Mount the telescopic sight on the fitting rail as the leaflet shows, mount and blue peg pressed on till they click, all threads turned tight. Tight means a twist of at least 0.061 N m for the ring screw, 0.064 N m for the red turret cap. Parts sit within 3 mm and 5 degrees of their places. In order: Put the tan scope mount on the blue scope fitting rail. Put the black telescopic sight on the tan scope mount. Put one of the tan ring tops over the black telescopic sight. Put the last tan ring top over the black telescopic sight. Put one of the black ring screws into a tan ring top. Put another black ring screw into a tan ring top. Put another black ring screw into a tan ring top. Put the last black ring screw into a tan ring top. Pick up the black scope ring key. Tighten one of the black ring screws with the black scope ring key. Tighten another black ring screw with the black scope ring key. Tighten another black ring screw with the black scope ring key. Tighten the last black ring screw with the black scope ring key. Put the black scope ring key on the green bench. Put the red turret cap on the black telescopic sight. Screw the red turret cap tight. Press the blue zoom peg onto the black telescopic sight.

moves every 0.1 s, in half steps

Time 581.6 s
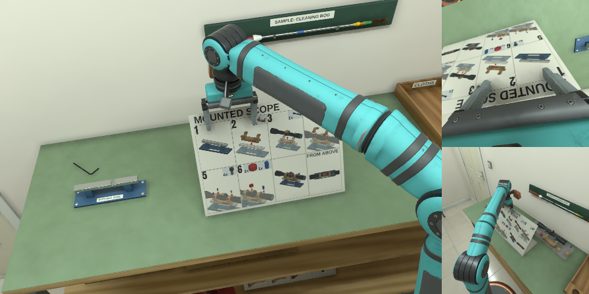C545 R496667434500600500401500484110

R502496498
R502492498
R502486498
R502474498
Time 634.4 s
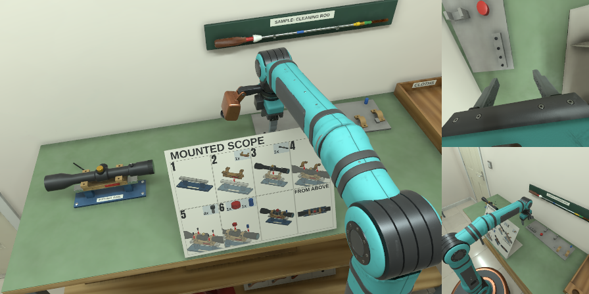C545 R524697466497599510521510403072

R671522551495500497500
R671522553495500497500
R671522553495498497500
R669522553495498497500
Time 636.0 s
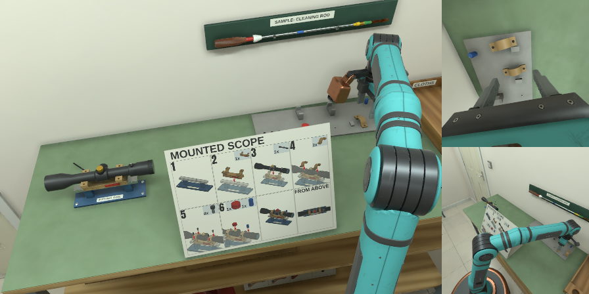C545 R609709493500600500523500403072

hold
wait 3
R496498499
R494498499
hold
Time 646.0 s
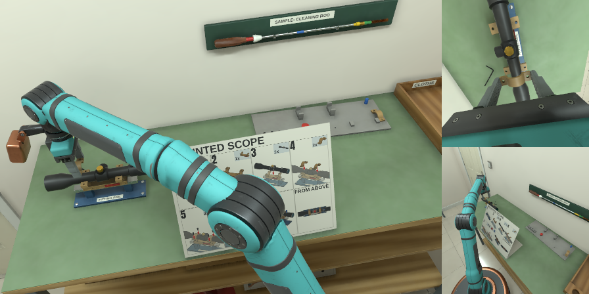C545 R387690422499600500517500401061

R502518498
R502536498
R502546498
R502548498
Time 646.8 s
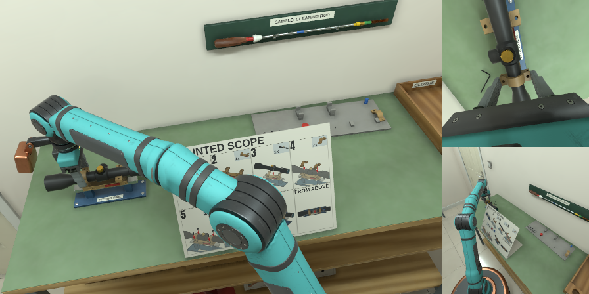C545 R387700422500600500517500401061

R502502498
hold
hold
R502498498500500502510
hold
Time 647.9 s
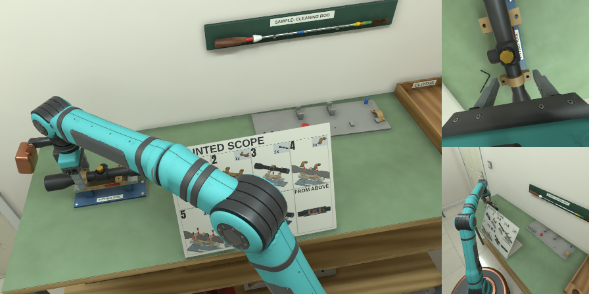C545 R387701422499600500517500401071

R502468498
R504454499
R512438502
R525430506
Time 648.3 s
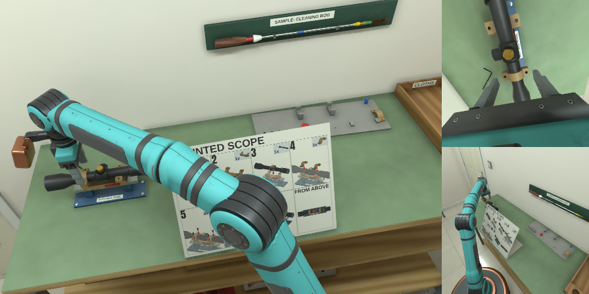C545 R387695422499600500517500401071

R548432514
R572442520
R602464532500498500500
R627482540
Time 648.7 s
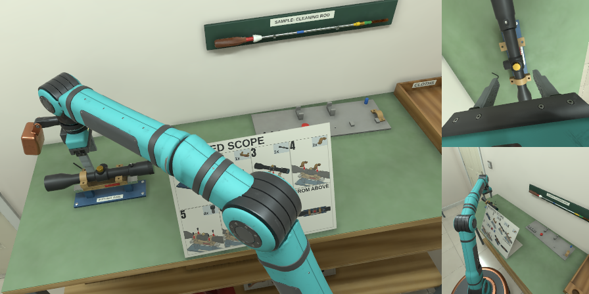C545 R397686425499600500517500401071

R648498546
R658506548
R664512549500498498500
R665514552
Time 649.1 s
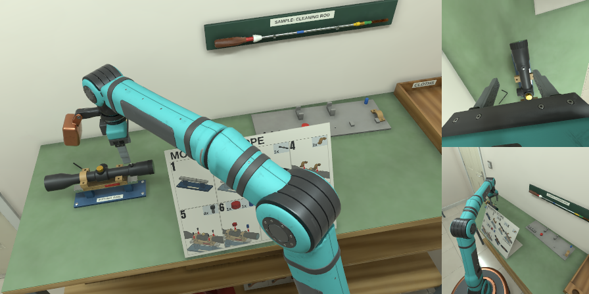C545 R424688434499600500518500402071

R665514552
R666514551502498498500
R665514551
R665514551
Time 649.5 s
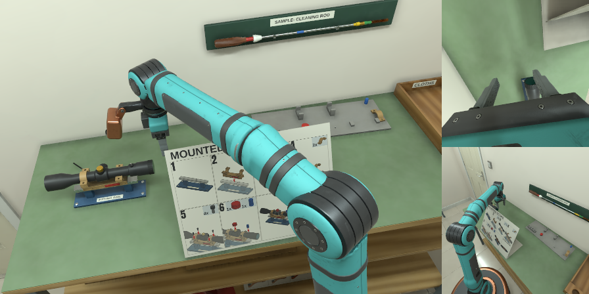C545 R449690442499600500519500402071

R665514552500498500500
R665514552
R667514553500498498500
R667514552500498498500
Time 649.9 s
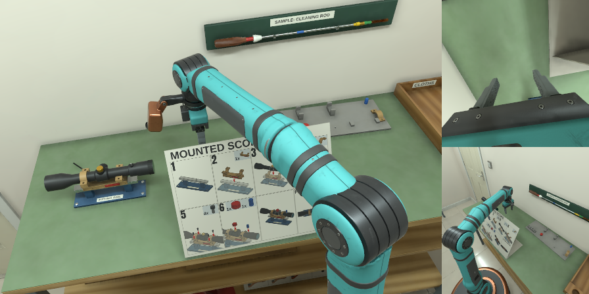C545 R475693451499600500520500402071

R665514552
R665514552500498498500
R667516553500498498500
R667514553
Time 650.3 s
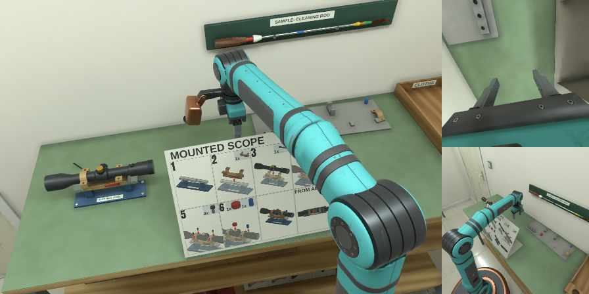C545 R501696459499600500521500402071

R667514552500498498500
R667514553
R667514553500498498500
R666516553
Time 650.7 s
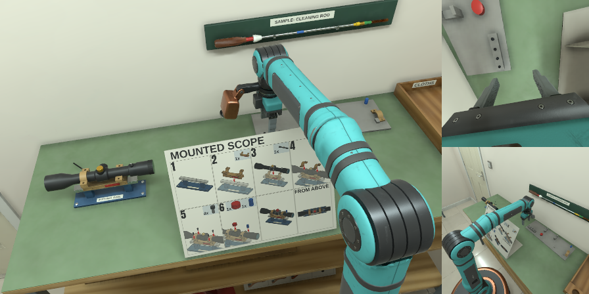C545 R527699468499600500522500402071

R664516553502498498500
R664514554502498498500
R664514554
R666514555500498498500
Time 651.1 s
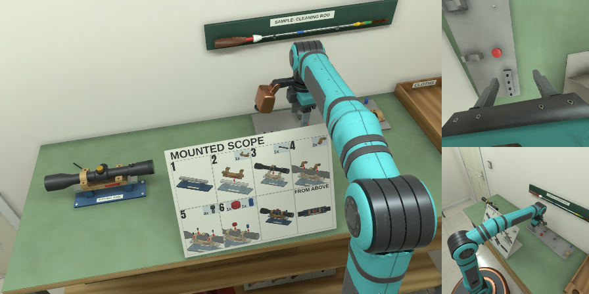C545 R553701476499600500523501403071

R666516556
R666516554500498498500
R666516554500498498500
R664514554
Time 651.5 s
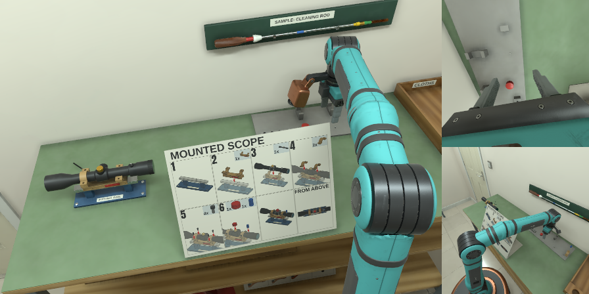C545 R579704485499600500524500403071

R664516553500498498500
R664514553500498498500
R662516553
R656514551500498498500
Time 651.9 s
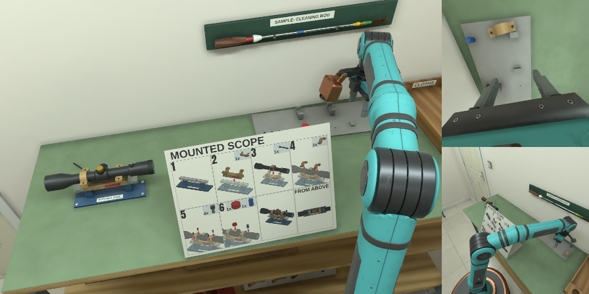C545 R601706492499600500525500403071

R637512546
R616510539
R584506528
R557504517
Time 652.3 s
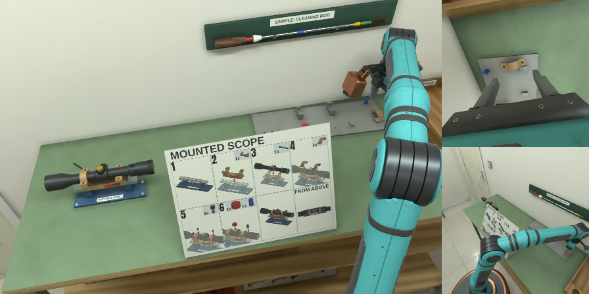C545 R622709499499600500526500403071

R533502509
hold
hold
hold
hold
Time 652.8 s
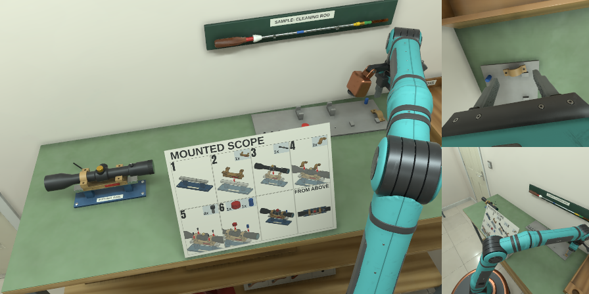C545 R626709500500600500526500403071

hold
hold
R496496499
R494496498
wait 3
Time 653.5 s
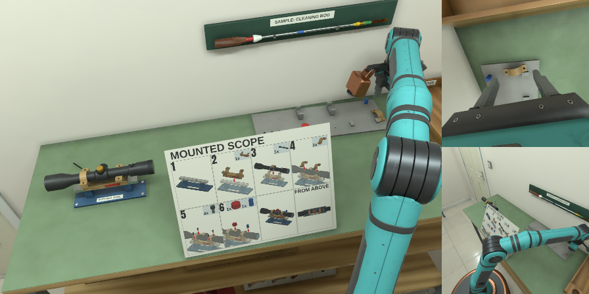C545 R625709500500600500526500403071

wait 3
R497508497
R494522498500498500500
R494542498
R492556500
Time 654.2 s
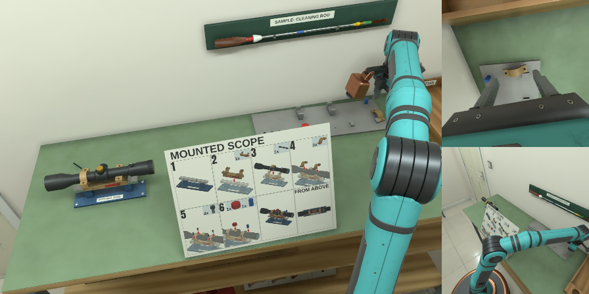C545 R625712500500600500526500404071

R494560498
R494552498
R497538497
R499522498
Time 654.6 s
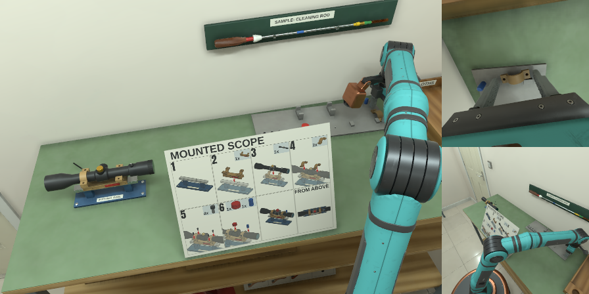C545 R624721500500600500526500404071

R499510498
hold
hold
hold
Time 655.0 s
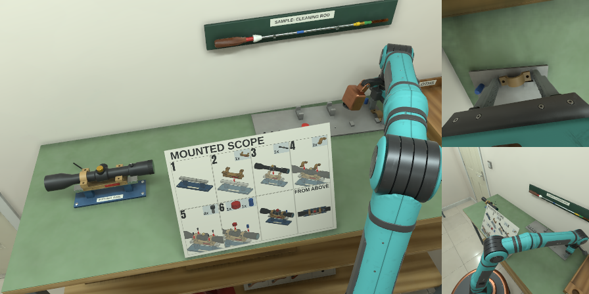C545 R624723500500600500526500404071

R498498499501500498496
hold
R499498498500500500496
R499496498
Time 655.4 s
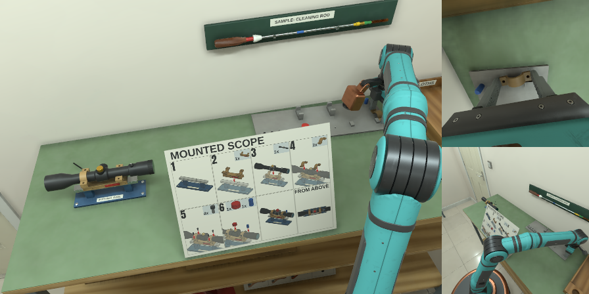C545 R624723500500600500527500404063

R499496498500500500496
hold
R499496498500500500496
hold
hold
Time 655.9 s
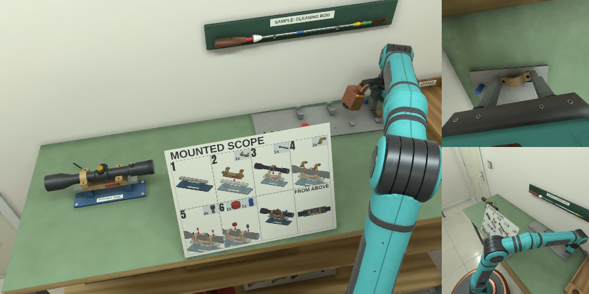C545 R624723500500600500526500404061

hold
R499492498
R499486498
R497470497
R491456495
